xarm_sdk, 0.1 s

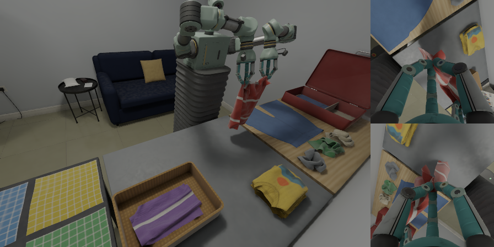R 485 -87 1201, 34 1 -94, -94 -2 -34, 2, tips 0 -6 148, 7 8 148, -9 6 148. L 482 103 1201, 34 1 -94, 94 1 34, 0, tips 0 10 148, 4 -5 147, -6 -5 148. Base. Camera 971 -777 1492, -65 45 -61, 52 85 8
right.set_servo_cartesian([484.8, -87.0, 1200.6, -160.3, 0.1, -88.9])
right.set_gripper_position(12)
right.move_thumb(0.0, -5.8, 147.7)
right.move_index(7.5, 7.5, 148.3)
right.move_middle(-8.6, 6.4, 148.0)
left.set_servo_cartesian([482.4, 103.2, 1200.9, 160.1, 0.0, 90.9])
left.set_gripper_position(0)
left.move_thumb(0.0, 10.2, 147.7)
left.move_index(3.9, -4.6, 147.2)
left.move_middle(-5.6, -5.0, 148.1)
base.move(0.0, 0.0, 0.0)

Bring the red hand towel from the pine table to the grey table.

right.set_servo_cartesian([484.9, -87.4, 1200.5, -160.3, 0.0, -88.9])
right.set_gripper_position(285)
right.move_thumb(0.0, 27.5, 123.3)
right.move_index(-30.6, -17.7, 109.8)
right.move_middle(28.6, -16.5, 111.4)
left.set_servo_cartesian([482.6, 102.8, 1201.0, 160.1, 0.0, 90.9])
left.set_gripper_position(282)
left.move_thumb(0.0, -23.1, 124.1)
left.move_index(-30.1, 17.7, 111.0)
left.move_middle(31.9, 18.4, 109.4)
base.move(-0.9, -46.7, 0.1)
